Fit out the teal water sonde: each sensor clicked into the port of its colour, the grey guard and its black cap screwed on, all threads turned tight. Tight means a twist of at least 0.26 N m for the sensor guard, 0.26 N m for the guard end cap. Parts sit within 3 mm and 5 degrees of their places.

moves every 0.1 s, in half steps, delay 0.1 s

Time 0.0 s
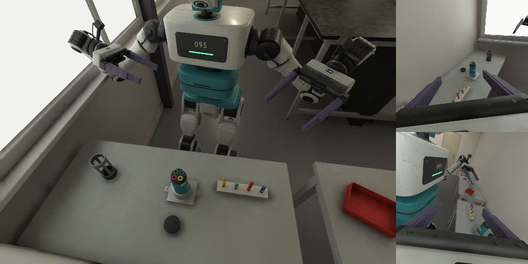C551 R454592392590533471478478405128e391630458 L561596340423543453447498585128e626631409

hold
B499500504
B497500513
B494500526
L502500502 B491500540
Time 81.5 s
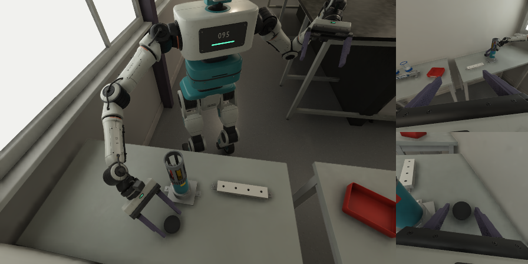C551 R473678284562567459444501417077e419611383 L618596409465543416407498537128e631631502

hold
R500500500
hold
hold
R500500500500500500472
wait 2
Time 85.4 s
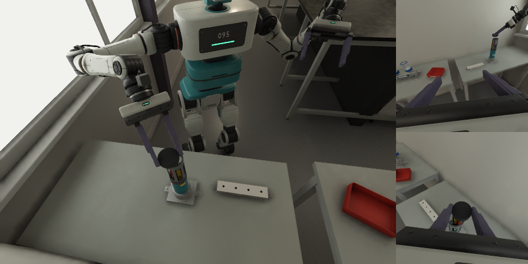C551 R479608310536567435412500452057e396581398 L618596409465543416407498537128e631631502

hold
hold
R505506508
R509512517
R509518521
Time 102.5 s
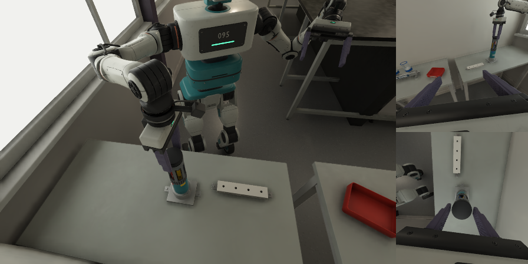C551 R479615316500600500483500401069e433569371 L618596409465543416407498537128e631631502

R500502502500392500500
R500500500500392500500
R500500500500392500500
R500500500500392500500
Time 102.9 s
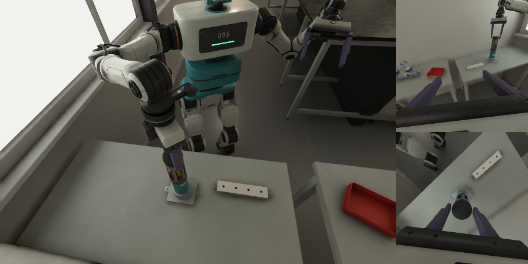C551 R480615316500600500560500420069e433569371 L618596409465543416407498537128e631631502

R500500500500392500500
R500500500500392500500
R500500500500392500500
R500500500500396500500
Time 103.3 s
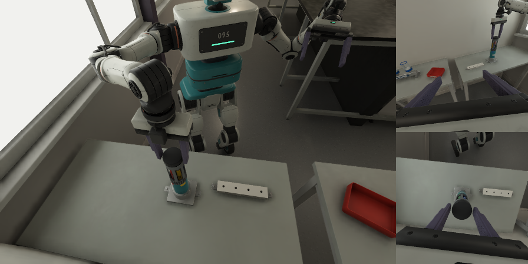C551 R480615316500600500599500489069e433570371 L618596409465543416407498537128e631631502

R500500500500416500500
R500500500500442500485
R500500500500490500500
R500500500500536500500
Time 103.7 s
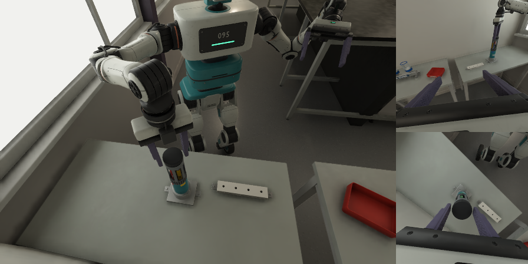C551 R480615316500600500591500541069e433570371 L618596409465543416407498537128e631631502

R500500500500574500500
R500500500500598500500
R500500500500606500500
R500500500500608500495e498492502
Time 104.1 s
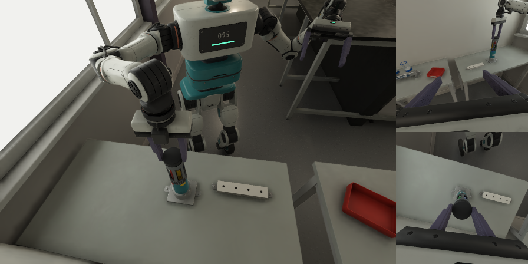C551 R480615316500600500599500484058e433570371 L618596409465543416407498537128e631631502

R500500500500608500500
R500500500500608500500
R500500500500608500500
R500500500500608500500
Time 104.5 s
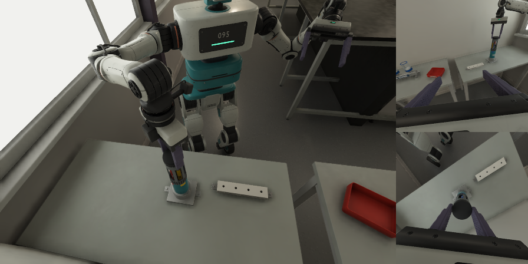C551 R479615316500600500556500417058e433569371 L618596409465543416407498537128e631631503

R500500500502608500500
R500500500502608500500
R500500500500608500500
R500500500500608500500
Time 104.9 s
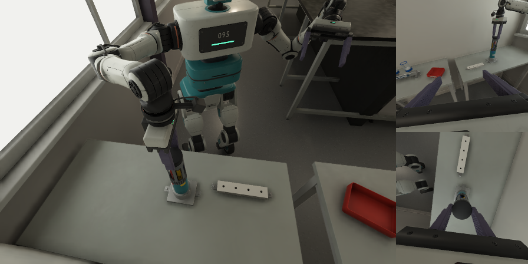C551 R479615316500600500478500402058e433569371 L618596409465543416407498537128e631631503

R500500500502608500500
R500500498500608500500
R500500498500608500500
R500500498500608500500e500492502
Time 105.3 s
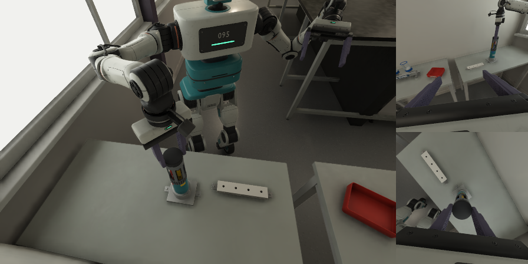C551 R479615316500600500414500448058e433569371 L618596409465543416407498537128e631631503

R500500498500608500500
R500500498500608500500
R500500498498608500500
R500500498498608500500
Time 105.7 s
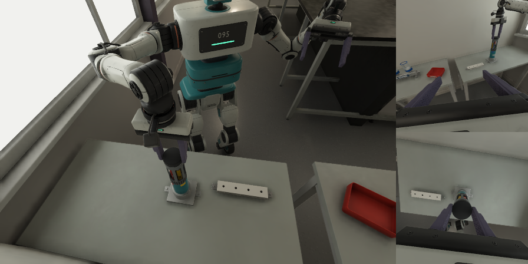C551 R480615316500600501404500527058e433568371 L618596409465543416407498537128e631631503

R500500498500608500500
R500500498500608500500
R500500498500608500500
R500500498500608500500
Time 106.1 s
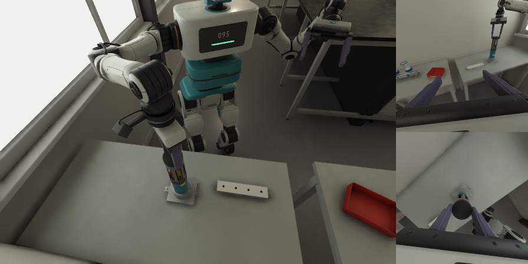C551 R480615316500600501453500588058e433568371 L618596409465543416407498537128e631631503

R500500500500608500500
R500500500500604502511e500494502
R500500500500586502500
R500500500500562500500
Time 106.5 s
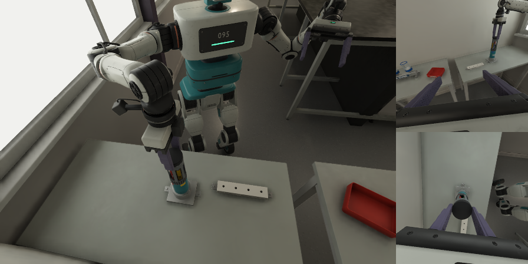C551 R480615316500600500529500596058e433568371 L618596409465543416407498537128e631631503

R500500500500534500500
hold
hold
hold
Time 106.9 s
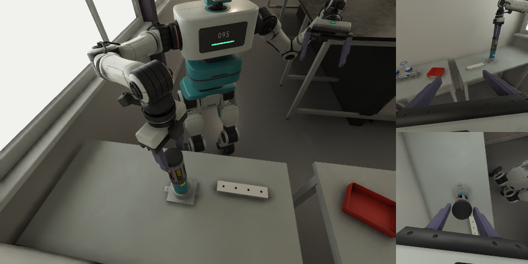C551 R480615316500600500549500587069e433568371 L618596409465543416407498537128e631631503

hold
R500500500500476500500
R500500500500450500500
R500500500500424500500
R500500500500404500500
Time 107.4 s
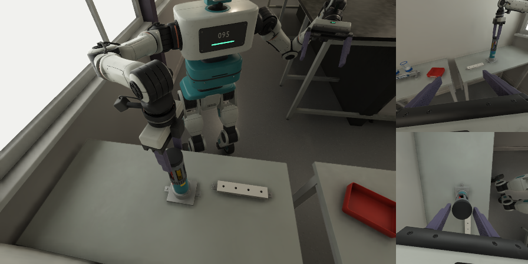C551 R480615316500600500525500597069e433568371 L618596409465543416407498537128e631631503

R500500500500394500500
R500500500500392500500
R500500500500392500500
R500500500500392500500
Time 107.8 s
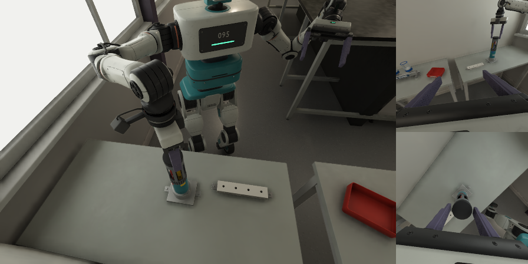C551 R480615316500600500449500586069e433568371 L618596409465543416407498537128e631631503

R500500500500392500500
R500502500500392500500e498496502
R500500500500392498500
R498500500500392498500
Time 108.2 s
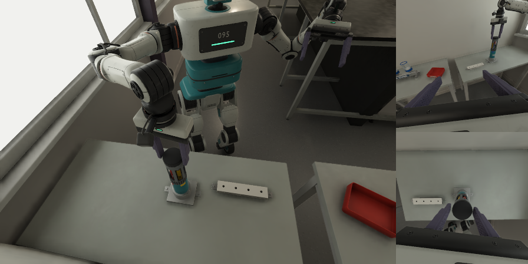C551 R480616316500600500402500522069e433569371 L618596409465543416407498537128e631631503

R498500500500394500500
R500500500500392500500
R502500500500392500500
R500500500500392500500
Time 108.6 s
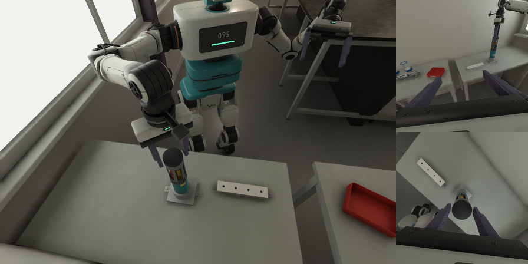C551 R480615316500600500417500444069e433569371 L618596409465543416407498537128e631631503

R500500500500392500500
R500500500500392500500
R500500500500392500500
R500500500500392500500
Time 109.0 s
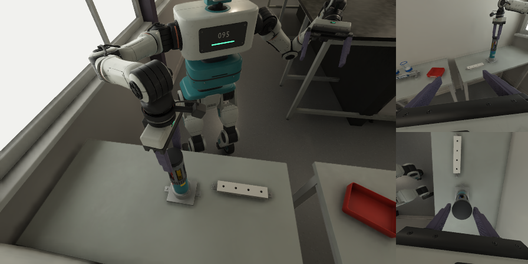C551 R480615316500600500483500401069e433570371 L618596409465543416407498537128e631631503

R500500500500392500500
R500500500500392500500
R500500500500392500500
R500500500500392500500
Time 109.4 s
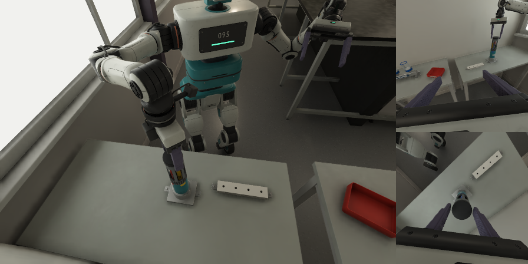C551 R480615316500600500560500420069e433570371 L618596409465543416407498537128e631631503

R500500500500392500500e500496500
R500500500500392500500
R500500500500394500500
R500500500500396500500
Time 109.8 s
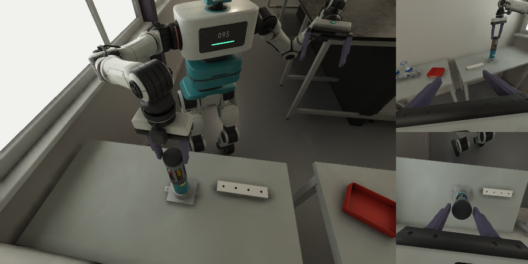C551 R480615316500600500599500489069e433570371 L618596409465543416407498537128e631631502

R500500500500414500500
R500500500500442500477
R500500500500490500500
R500500500500536500500
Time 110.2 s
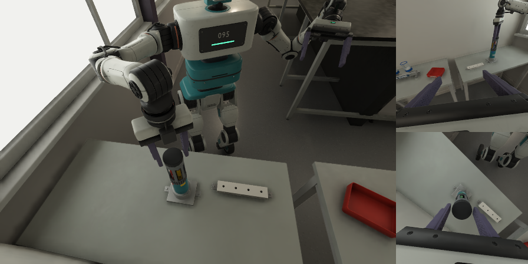C551 R480615316500600500591500541069e433570371 L618596409465543416407498537128e631631503

R500500500500574500500
R500500500500596500500
R500500500500604500500
R500500500500606500500
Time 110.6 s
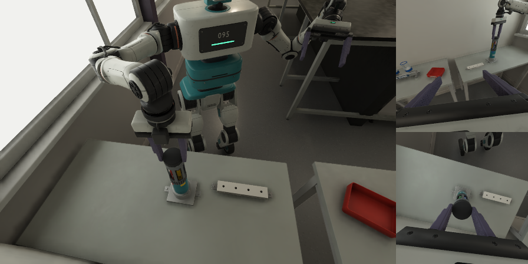C551 R480615316500600500599500484058e433570371 L618596409465543416407498537128e630631503

R500500500500608500500e500490502
R500500500500608500500
R500500500500608500500
R500500500500608500500
